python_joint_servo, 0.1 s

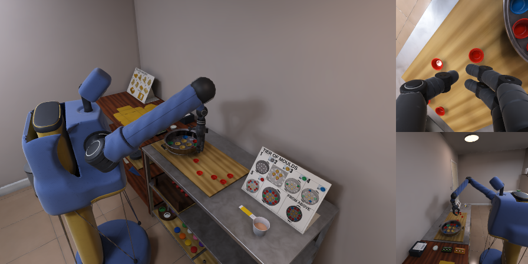R joints 125 14 -127 107 -68 32 118, 679 -68 138, -14 -20 -97, 55 80 -24, 11, tips 0 -17 176, 15 16 178, -15 16 178. Torso joints 584. Base. Camera 60 -1252 1093, 39 76 -52, 90 -44 2
arm.servo_j([2.183, 0.240, -2.208, 1.875, -1.189, 0.556, 2.065])
arm.gripper.move(0.011)
arm.move_thumb(0.000, -0.017, 0.176)
arm.move_index(0.015, 0.016, 0.178)
arm.move_middle(-0.015, 0.016, 0.178)
torso.move(0.584)
base.move(0.000, 0.000, 0.000)

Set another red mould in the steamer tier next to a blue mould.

arm.servo_j([2.194, 0.308, -2.245, 1.936, -1.184, 0.521, 2.045])
arm.move_index(0.015, 0.015, 0.178)
